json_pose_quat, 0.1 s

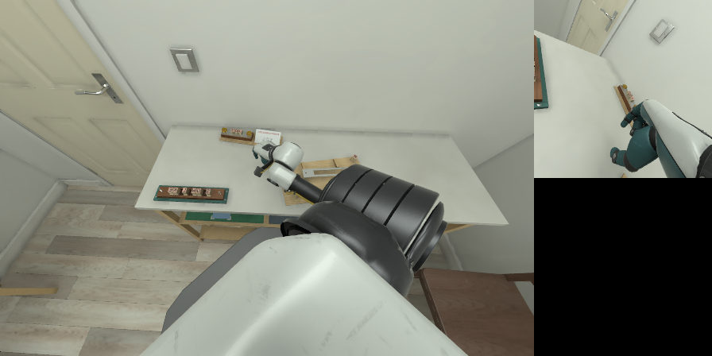R 387 -335 108, 20 -4 -98, 98 -9 20, 25, tips 15 19 124, 15 74 125, 6 43 74, -10 40 66, -21 39 60. Base. Head -43 58. Camera 42 -51 708, 38 -35 -85, -68 -73 0
{"arm": {"position": [0.387, -0.335, 0.108], "rotation": [0.082, 0.736, 0.669, 0.061], "gripper": 0.025, "thumb": [0.015, 0.019, 0.124], "index": [0.015, 0.074, 0.125], "middle": [0.006, 0.043, 0.074], "ring": [-0.010, 0.040, 0.066], "little": [-0.021, 0.039, 0.060]}, "base": [0.000, 0.000, 0.000], "head": [-0.746, 1.018]}

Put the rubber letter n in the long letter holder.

{"arm": {"position": [0.358, -0.387, 0.107], "rotation": [0.086, 0.861, 0.499, 0.057], "gripper": 0.024, "index": [0.015, 0.075, 0.125], "middle": [0.006, 0.044, 0.074], "little": [-0.022, 0.039, 0.059]}}
